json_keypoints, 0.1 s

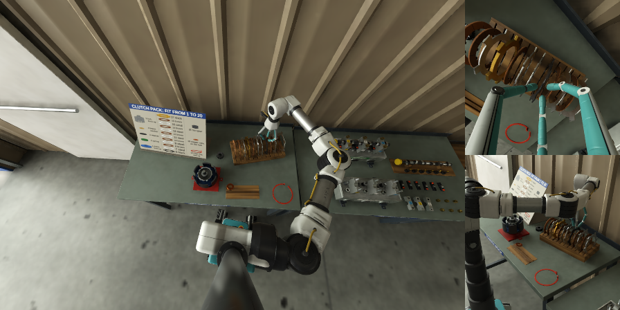R 639 -102 167, 0 0 -100, 36 -93 0, 23, tips 0 -19 200, 15 9 199, -15 9 199. Base. Camera 40 5 1117, 41 9 -91, 20 -98 0
{"arm": {"points": [639.5, -101.3, 286.9, 631.4, -81.8, 166.8, 646.8, -122.0, 167.0], "thumb": [0.0, -19.2, 199.9], "index": [15.0, 8.7, 199.3], "middle": [-14.9, 8.7, 199.1]}, "base": [0.0, 0.0, 0.000]}

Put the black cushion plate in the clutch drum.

{"arm": {"points": [639.6, -101.7, 287.4, 631.5, -82.7, 167.4, 646.5, -121.8, 167.5], "thumb": [0.0, -16.7, 199.5], "index": [15.1, 8.7, 199.2], "middle": [-15.1, 8.6, 199.1]}, "base": [-0.1, 0.0, 0.000]}
